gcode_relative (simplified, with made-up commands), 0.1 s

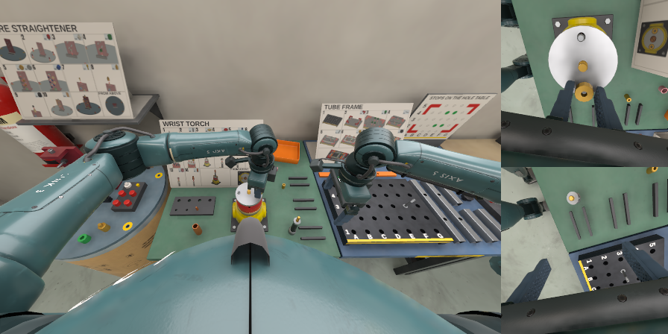R 345 -236 221, 0 0 -100, 100 -6 0, 104. L 414 -29 180, -1 0 -100, 96 -27 -1, 30. Base. Head 0 49. Camera 107 0 645, 66 0 -75, 0 -100 0

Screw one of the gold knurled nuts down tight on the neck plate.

T2 G91 G1 X0.0 Y0.0 Z0.0 A0.0 B0.0 C0.3 S0.2
